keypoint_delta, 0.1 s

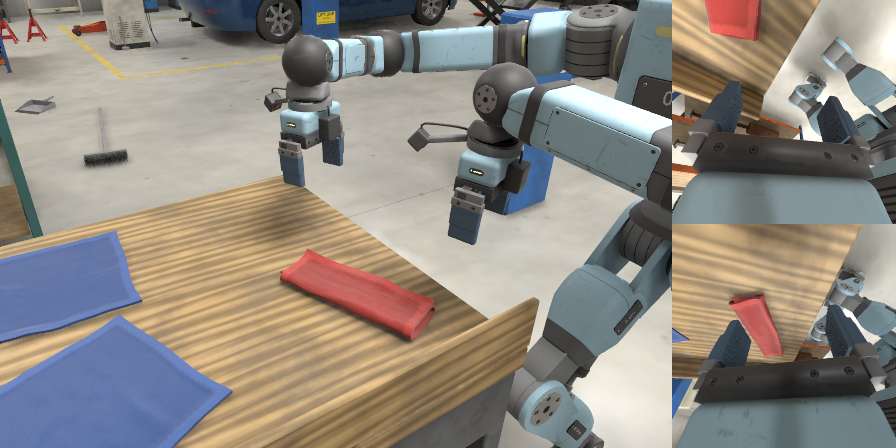R -36 354 820, 4 100 -2, 59 -1 81, 94. L 200 355 648, -5 100 3, 59 0 81, 94. Camera 507, 0 49 87, 100 0 0

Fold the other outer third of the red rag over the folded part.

done
